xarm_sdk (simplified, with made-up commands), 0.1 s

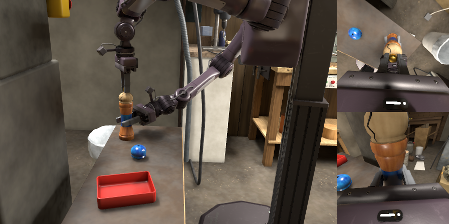R 553 168 793, 62 76 -17, 78 -63 0, 40. L 541 154 923, 0 -1 -100, 67 -74 1, 20. Base. Camera 101 1130 1195, 25 -91 -32, -96 -28 3
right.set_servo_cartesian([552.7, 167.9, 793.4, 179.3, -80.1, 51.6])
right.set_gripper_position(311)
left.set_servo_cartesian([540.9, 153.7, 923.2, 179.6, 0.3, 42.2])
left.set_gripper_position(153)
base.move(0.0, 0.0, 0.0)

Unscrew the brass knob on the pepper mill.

right.set_servo_cartesian([552.6, 168.1, 793.5, 179.3, -80.2, 51.4])
right.set_gripper_position(234)
left.set_servo_cartesian([540.8, 154.0, 923.3, 180.2, 0.4, 69.7])
left.set_gripper_position(0)
base.move(-0.1, 0.0, 0.0)
